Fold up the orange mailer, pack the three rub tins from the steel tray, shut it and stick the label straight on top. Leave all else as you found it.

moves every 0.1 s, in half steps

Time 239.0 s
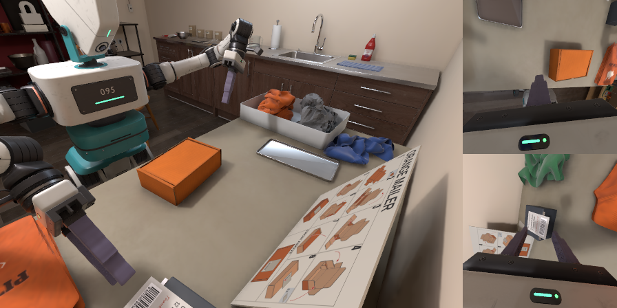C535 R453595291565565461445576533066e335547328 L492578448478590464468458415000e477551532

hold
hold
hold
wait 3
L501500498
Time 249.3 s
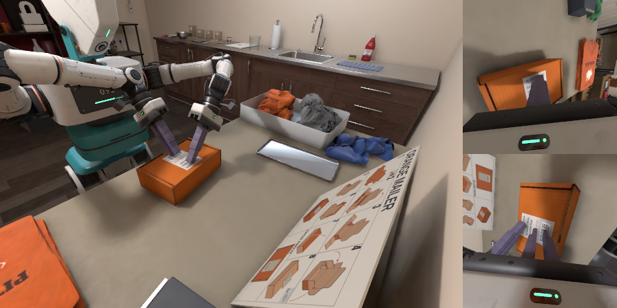C535 R452603395550581469432559543016e379526357 L465603385466576445459435436000e488553497

hold
hold
R496480491502498501508 L507478511504500500510
R487450483502496504526 L512448528507498499532
R474440473502492504500 L520440550508496498500
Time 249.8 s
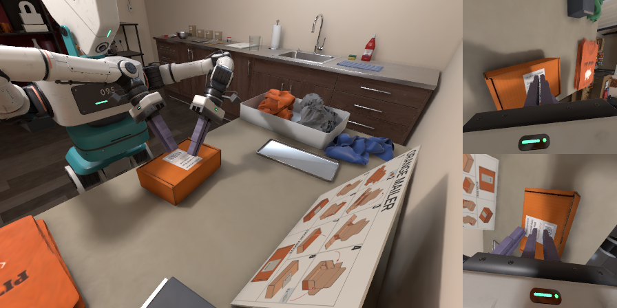C535 R450596393549582471430557542022e375525354 L467596389466578447460437433015e488551498

R462446465501490505540 L527456573511494497540
R458456457503488506530 L532466581514494496530
R454458455503488506530 L534466582514494496536e486482552
R453458453502488508500 L533466583514494496500
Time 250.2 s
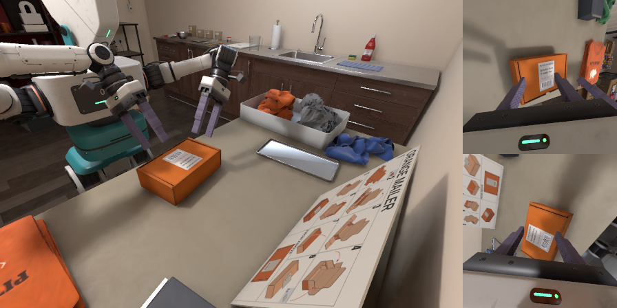C535 R440586383548585477424553536085e359524344 L474588407471583453462445426080e485548510

R452458454502486508522 L533468583515494497527
R454460455502486508500 L533468583515494497500
R453460453502488508523 L533468583515494497527
R455460454502488508500e434512483 L535468584515494497500
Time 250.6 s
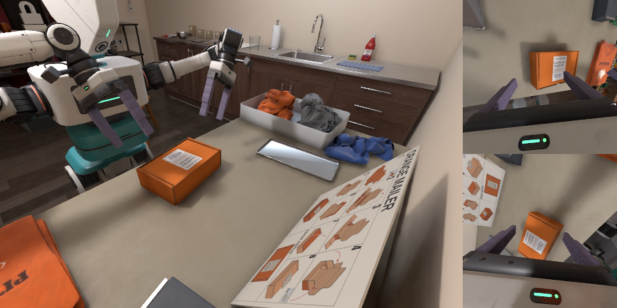C535 R430577373545588484417548529128e344527337 L482581425475589461465454419128e482547520

R456462456503490506500e441510487 L533470576513494498500e484494528
R474476473502494504500 L519480548508496498500
R492494491
R501504498499500502500
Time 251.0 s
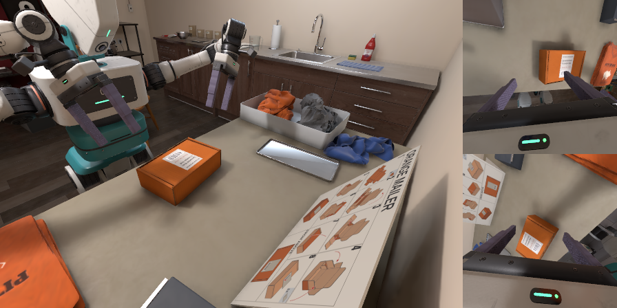C535 R425573368544589487415546526128e335529335 L485578434477591464466458416128e480546524

R502502501
hold
R500500500
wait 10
L502500501
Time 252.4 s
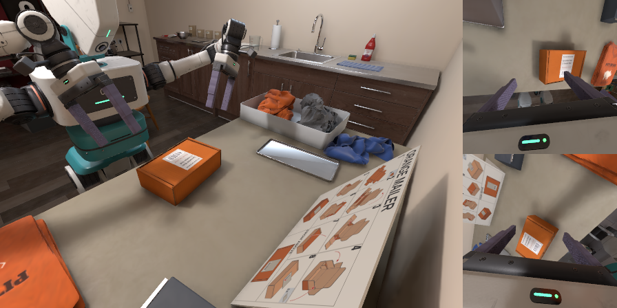C535 R425573368544589487415546526128e335529335 L485578434477591465466459416128e480546524

done
